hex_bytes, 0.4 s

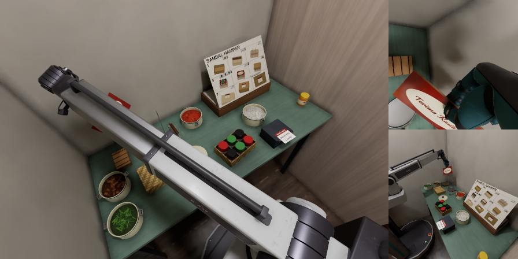R -456 495 538, 50 84 21, -82 38 42, 0, tips 15 40 121, 23 53 121, 7 53 122, -8 28 65, -16 31 57. Base. Camera 847, -8 77 63, 99 11 0

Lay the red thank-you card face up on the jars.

7164F2B1297C6815A1FFF800800800800800800800800800800800800800800800800800800
